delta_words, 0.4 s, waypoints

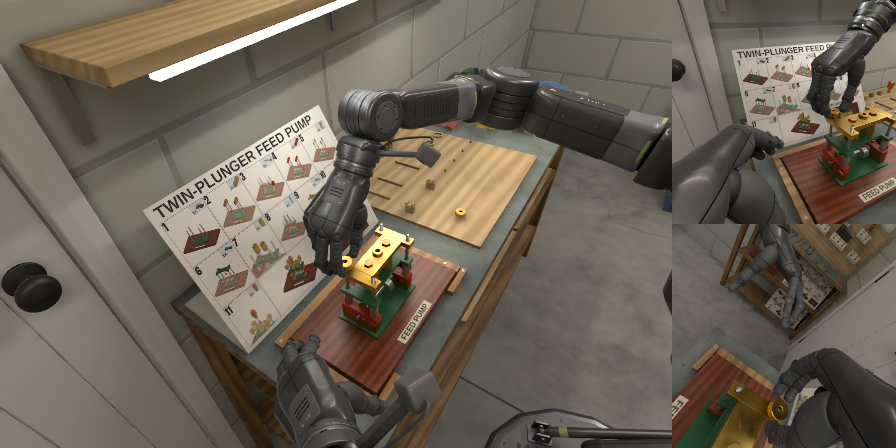R -20 440 421, 0 100 0, -59 0 -81, 28, tips 15 25 124, 23 68 125, 6 68 125, -10 40 66, -21 39 60. L -27 457 241, 29 79 54, 73 18 -66, 96, tips 15 12 123, 21 -106 124, 4 -106 125, -13 -107 122, -28 -104 102. Base. Camera 610, -5 65 75, 100 8 0

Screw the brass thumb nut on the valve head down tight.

R left 1 down 2 ccw 44 close 1t500500500r500501498l500500500 L down 1 tipaway 0 B500500500
